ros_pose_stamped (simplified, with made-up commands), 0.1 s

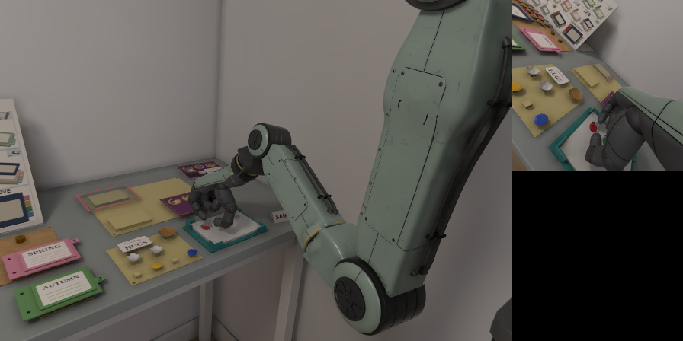R 531 1 24, 2 0 -100, 95 31 2, 12, tips 22 34 128, 23 78 130, 8 52 89, -13 49 79. Base. Camera -110 393 461, 72 -58 -37, -60 -80 8
pose: {position: {x: 0.5310, y: 0.0006, z: 0.0237}, orientation: {x: 0.586, y: 0.810, z: 0.007, w: 0.010}}
gripper: {position: 0.0117}
thumb: {thumb_x: 0.0224, thumb_y: 0.0343, thumb_z: 0.1283}
index: {index_x: 0.0233, index_y: 0.0778, index_z: 0.1302}
middle: {middle_x: 0.0080, middle_y: 0.0524, middle_z: 0.0890}
ring: {ring_x: -0.0134, ring_y: 0.0487, ring_z: 0.0794}
base: {forward: 0.0000, left: 0.0000, turn_left: 0.000}

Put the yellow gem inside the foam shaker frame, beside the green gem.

pose: {position: {x: 0.5137, y: 0.0438, z: 0.0237}, orientation: {x: 0.491, y: 0.871, z: 0.012, w: 0.006}}
gripper: {position: 0.0116}
thumb: {thumb_x: 0.0224, thumb_y: 0.0340, thumb_z: 0.1284}
index: {index_x: 0.0231, index_y: 0.0778, index_z: 0.1302}
middle: {middle_x: 0.0080, middle_y: 0.0523, middle_z: 0.0897}
ring: {ring_x: -0.0135, ring_y: 0.0490, ring_z: 0.0790}
